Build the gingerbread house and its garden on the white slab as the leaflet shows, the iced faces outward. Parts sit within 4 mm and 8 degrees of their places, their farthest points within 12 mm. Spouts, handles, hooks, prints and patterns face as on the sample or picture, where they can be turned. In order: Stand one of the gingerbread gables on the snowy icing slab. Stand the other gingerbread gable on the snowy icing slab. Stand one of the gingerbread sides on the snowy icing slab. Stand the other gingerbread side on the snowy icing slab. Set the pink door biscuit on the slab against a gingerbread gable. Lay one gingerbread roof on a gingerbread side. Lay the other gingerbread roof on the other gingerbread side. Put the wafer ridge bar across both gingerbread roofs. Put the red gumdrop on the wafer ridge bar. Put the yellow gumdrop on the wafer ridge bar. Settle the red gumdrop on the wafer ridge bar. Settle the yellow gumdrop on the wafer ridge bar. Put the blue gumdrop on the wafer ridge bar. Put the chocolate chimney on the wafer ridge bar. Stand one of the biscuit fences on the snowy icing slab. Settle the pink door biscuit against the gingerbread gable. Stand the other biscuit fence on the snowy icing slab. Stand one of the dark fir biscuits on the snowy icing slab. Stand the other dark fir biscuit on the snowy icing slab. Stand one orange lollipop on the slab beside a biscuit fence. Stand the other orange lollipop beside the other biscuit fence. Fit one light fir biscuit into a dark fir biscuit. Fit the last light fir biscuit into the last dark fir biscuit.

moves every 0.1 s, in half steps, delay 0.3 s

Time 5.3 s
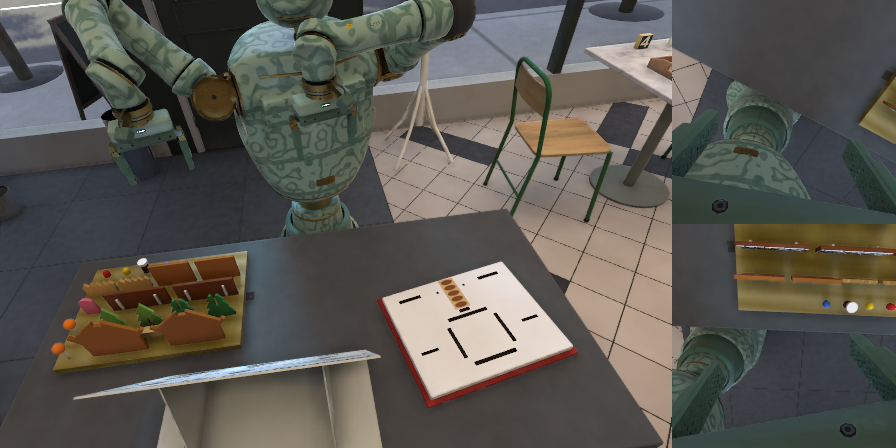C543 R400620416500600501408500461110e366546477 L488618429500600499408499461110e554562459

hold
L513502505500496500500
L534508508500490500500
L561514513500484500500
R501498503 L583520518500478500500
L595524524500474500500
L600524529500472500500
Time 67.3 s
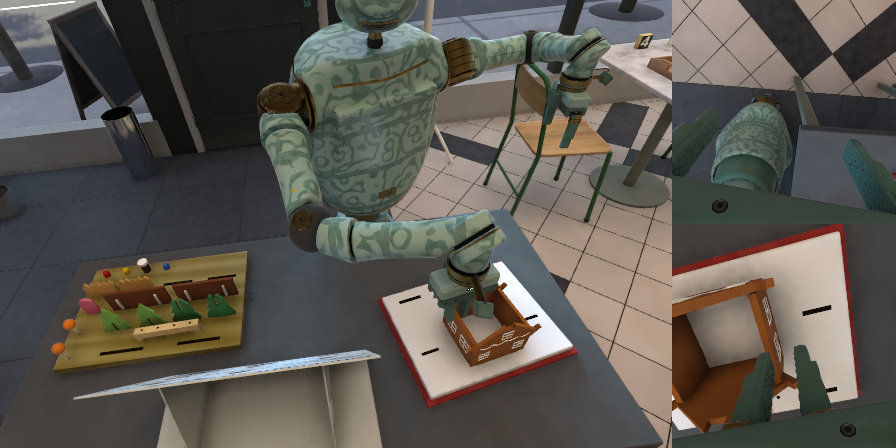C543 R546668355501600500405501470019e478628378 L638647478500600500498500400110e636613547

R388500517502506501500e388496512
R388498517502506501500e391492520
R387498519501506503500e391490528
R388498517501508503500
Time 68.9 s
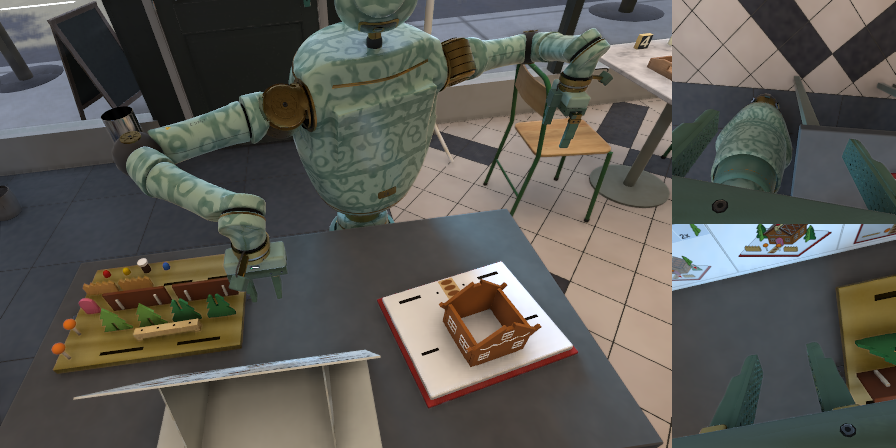C543 R451666368501600497401500486047e394600413 L638646478500600500498500400110e636613547

R390498513489500499500e491462583
R389498515489500499500e491480579
R389500515489500499500e492492572
R390502513489500499500e494500564
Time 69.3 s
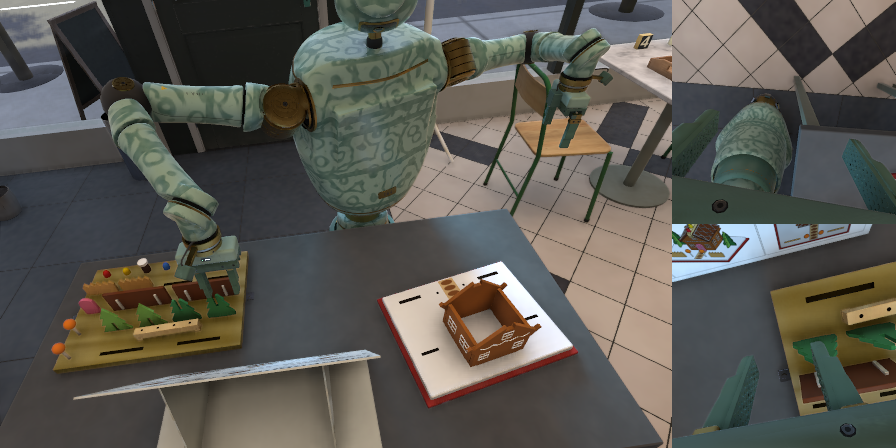C543 R428665371502599490401500487047e390582432 L638646478500600500498500400110e636613547

R392502514488500501500
R390502513488500501500
R392504514489500499500
R390506513487500498500e493534539
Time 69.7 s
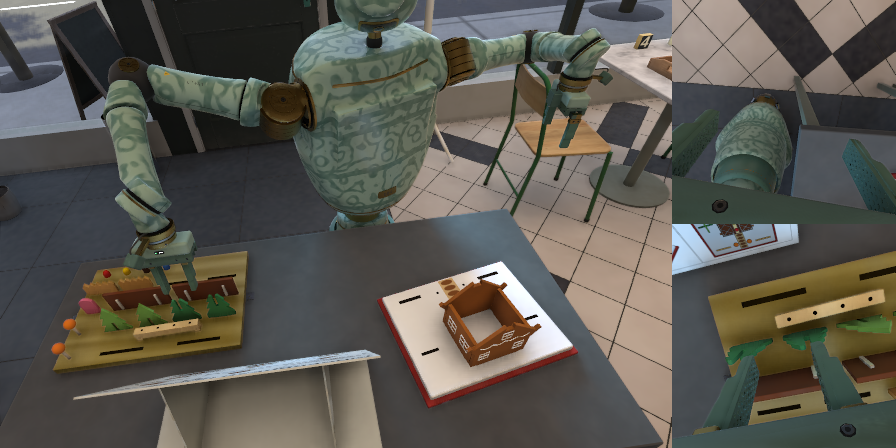C543 R404665374503598481401501487047e388580448 L638646478500600500498500400110e636613547

R392506514487500500500e492542534
R392506514488500501500e493544523
R392506514489500499500e494546512
R393508512489500499500e494550504
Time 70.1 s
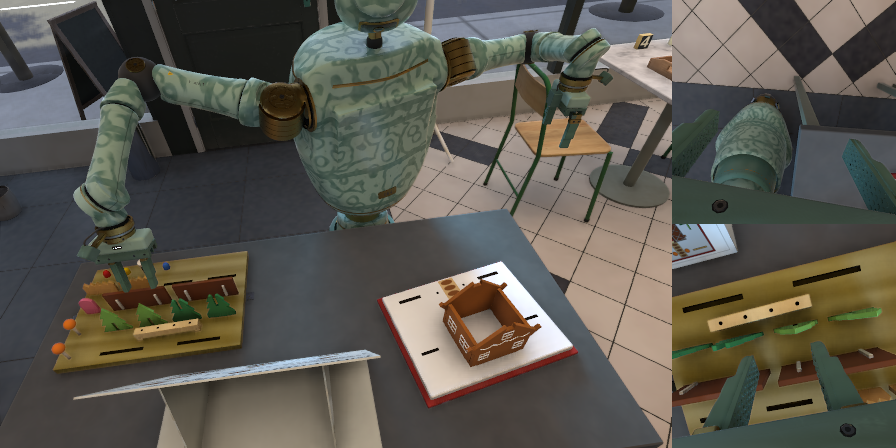C543 R381666376505596472401501487047e387585458 L638646478500600500498500400110e636613547

R394510513488500501500
R403520513490500502500
R419532510491500500500
R449540503
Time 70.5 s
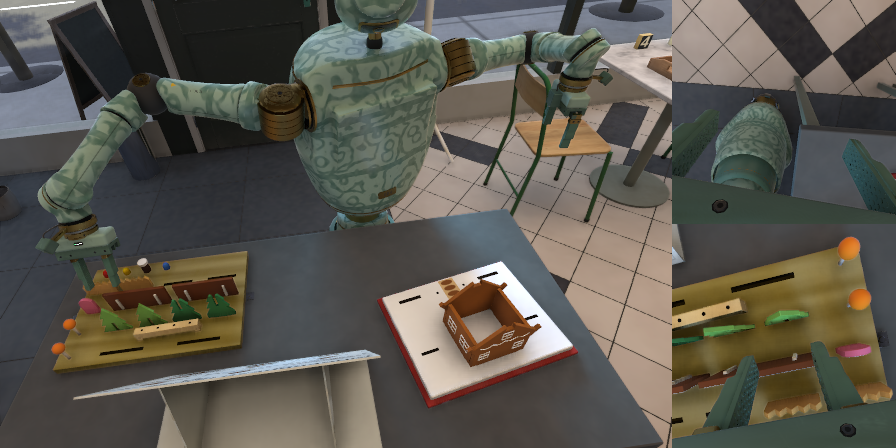C543 R357667379506593464401501487047e385595461 L638646478500600500498500400110e636613547

R480540499
R496524498
R500506500
hold
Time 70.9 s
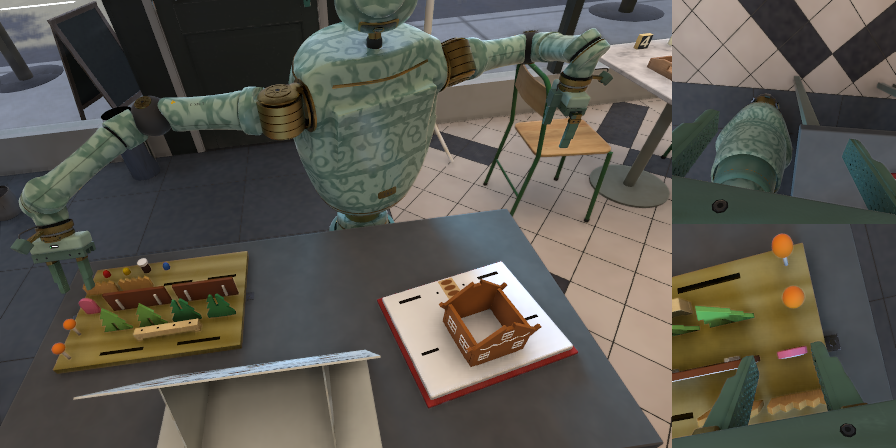C543 R340674382507591458401501487047e384606456 L638646478500600500498500400110e636613547

hold
hold
hold
hold
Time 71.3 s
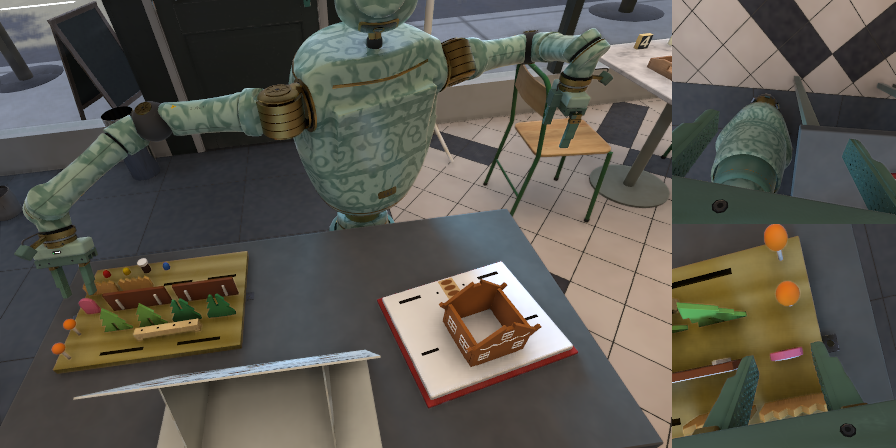C543 R339677381506591458401501487047e384608455 L638646478500600500498500400110e636613547

R502500501
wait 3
R500512500
R498526499
R498536499
